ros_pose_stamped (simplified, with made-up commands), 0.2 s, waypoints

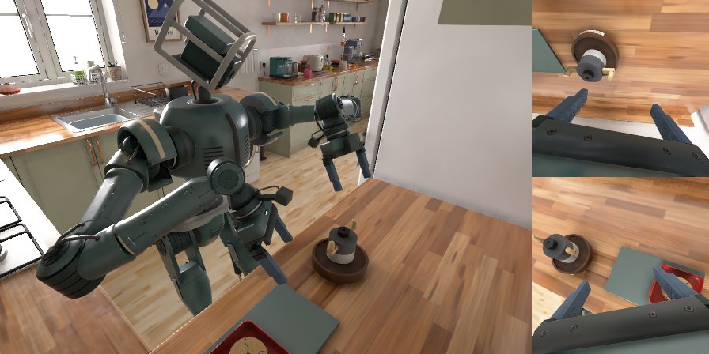R 458 -158 170, 45 30 -84, 55 -84 0, 110. L 439 164 211, 52 -9 -85, 21 98 2, 110. Base. Camera 738 -527 596, -59 66 -47, 74 67 0
right_pose: {position: {x: 0.4583, y: -0.1583, z: 0.1702}, orientation: {x: -0.921, y: -0.273, z: -0.266, w: 0.081}}
right_gripper: {position: 0.1100}
left_pose: {position: {x: 0.4394, y: 0.1636, z: 0.2111}, orientation: {x: 0.104, y: 0.956, z: -0.017, w: 0.273}}
left_gripper: {position: 0.1098}
base: {forward: 0.0000, left: 0.0000, turn_left: 0.000}

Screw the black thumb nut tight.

finished: true
